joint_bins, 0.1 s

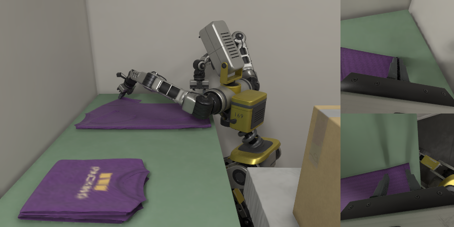R joints 148 23 -125 124 -41 60 -60, 291 -69 831, -4 5 -100, -76 -64 0, 45. L joints 107 12 -125 44 -82 50 43, 735 184 817, 64 9 -77, 14 -99 0, 4. Torso joints 176. Base. Camera -639 1148 1371, 64 -67 -38, -73 -69 -2

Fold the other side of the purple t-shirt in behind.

128 127 129 128 127 129 130 104 128 128 128 128 128 128 128 3 128 128 128 128
